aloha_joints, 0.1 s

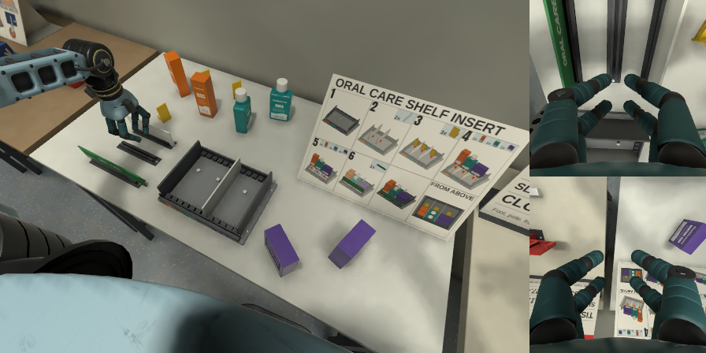R joints 120 88 -101 129 103 -104 -48, 342 -332 1156, 0 0 -100, 0 100 0, 30, tips 19 -23 131, 19 23 131, -19 23 131, -19 -23 131. L joints 94 79 -113 77 -85 71 -6, 435 543 962, 0 -1 -100, 100 -4 0, 14, tips 19 15 131, 19 -15 131, -19 -15 131, -19 15 131. Torso joints 797. Base. Head 22 57. Camera 118 27 1484, 51 20 -84, 37 -93 0
[1.643, 1.384, -1.981, 1.349, -1.475, 1.243, -0.097, 0.12, 0.019, 0.015, 0.131, 0.019, -0.015, 0.131, -0.019, -0.015, 0.131, -0.019, 0.015, 0.131, 2.088, 1.544, -1.763, 2.254, 1.790, -1.812, -0.836, 0.27, 0.019, -0.023, 0.131, 0.019, 0.023, 0.131, -0.019, 0.023, 0.131, -0.019, -0.023, 0.131, 0.797, 0.000, 0.000, 0.000, 0.378, 0.994]

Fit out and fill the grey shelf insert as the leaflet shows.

[1.682, 1.376, -2.028, 1.324, -1.466, 1.235, -0.076, 0.12, 0.019, 0.015, 0.131, 0.019, -0.015, 0.131, -0.019, -0.015, 0.131, -0.019, 0.015, 0.131, 2.090, 1.543, -1.762, 2.253, 1.792, -1.815, -0.835, 0.27, 0.019, -0.023, 0.131, 0.019, 0.023, 0.131, -0.019, 0.023, 0.131, -0.019, -0.023, 0.131, 0.796, 0.000, 0.000, 0.000, 0.378, 0.994]
